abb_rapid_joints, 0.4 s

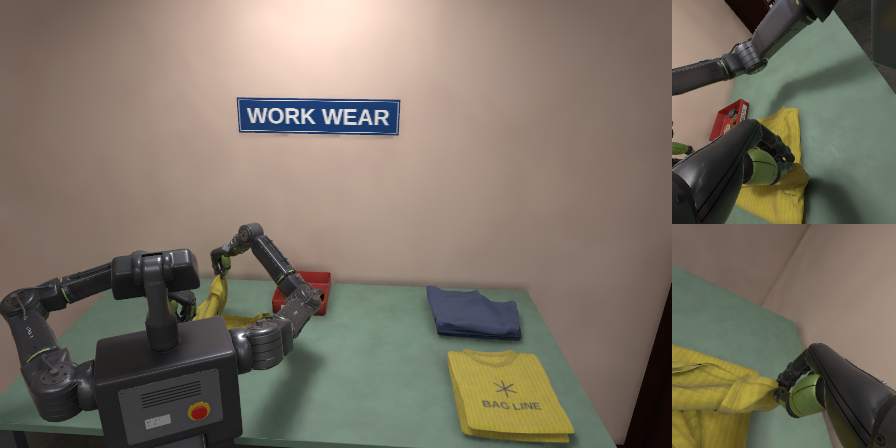R joints 73 38 -40 80 76 -80 -8, 607 -206 188, 9 12 -99, 77 62 14, 0, tips 14 36 124, 21 50 125, 6 49 125, -13 47 122, -28 49 109. L joints 99 22 -77 110 104 -70 -4, 346 -51 184, 5 9 -99, 6 99 9, 0, tips 14 -44 124, 23 -53 126, 4 -52 126, -13 -47 122, -27 -49 109. Torso joints 333. Base. Camera -948 -14 994, 86 -35 -37, -37 -93 0
T_ROB_R: MoveAbsJ [72.8,38.3,-40.2,79.9,75.7,-79.7,-8.3], vmax, fine, tool0;
T_ROB_R: g_MoveTo 0.0;
T_ROB_R: Set_thumb [14.4,36.4,123.9];
T_ROB_R: Set_index [21.2,49.6,125.4];
T_ROB_R: Set_middle [5.9,48.5,125.0];
T_ROB_R: Set_ring [-12.6,47.4,121.8];
T_ROB_R: Set_little [-27.6,49.3,109.2];
T_ROB_L: MoveAbsJ [99.2,22.0,-77.2,109.7,103.5,-70.5,-4.4], vmax, fine, tool0;
T_ROB_L: g_MoveTo 0.0;
T_ROB_L: Set_thumb [13.8,-43.9,124.3];
T_ROB_L: Set_index [23.0,-52.9,125.8];
T_ROB_L: Set_middle [3.8,-52.4,126.4];
T_ROB_L: Set_ring [-12.7,-46.7,121.9];
T_ROB_L: Set_little [-27.3,-49.2,109.2];
Set_torso [333.1];
Set_base [0.0,0.0,0.0];

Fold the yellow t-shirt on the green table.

T_ROB_R: MoveAbsJ [73.0,37.6,-40.6,79.6,75.3,-79.6,-8.0], vmax, fine, tool0;
T_ROB_R: Set_thumb [18.5,67.0,109.9];
T_ROB_R: Set_index [18.9,31.8,117.1];
T_ROB_R: Set_middle [5.2,39.7,120.3];
T_ROB_R: Set_ring [-12.6,47.8,121.7];
T_ROB_R: Set_little [-27.6,49.8,109.1];
T_ROB_L: MoveAbsJ [98.8,22.9,-77.0,109.9,103.8,-70.4,-5.1], vmax, fine, tool0;
T_ROB_L: Set_thumb [19.2,-74.8,108.4];
T_ROB_L: Set_index [19.4,-34.9,118.1];
T_ROB_L: Set_middle [4.8,-42.0,121.1];
T_ROB_L: Set_ring [-12.7,-46.6,121.9];
T_ROB_L: Set_little [-27.3,-49.6,109.1];
Set_base [16.9,27.7,0.0];
